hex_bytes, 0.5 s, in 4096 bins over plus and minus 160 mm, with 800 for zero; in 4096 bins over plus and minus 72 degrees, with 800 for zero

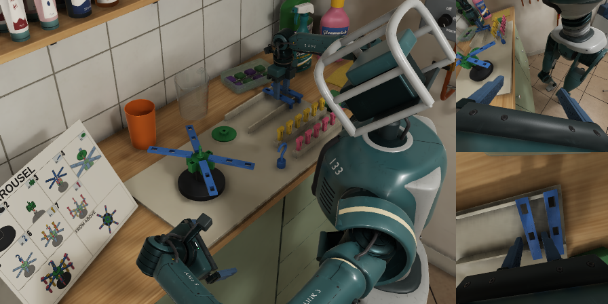R 182 1033 1599, 0 100 0, 69 0 73, 38. L -27 906 782, 53 59 61, 48 38 -79, 110. Base. Camera 1091, 0 63 78, 100 0 0

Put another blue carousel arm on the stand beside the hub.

7FE7F58B0800800800A81800800800800800800000800800800
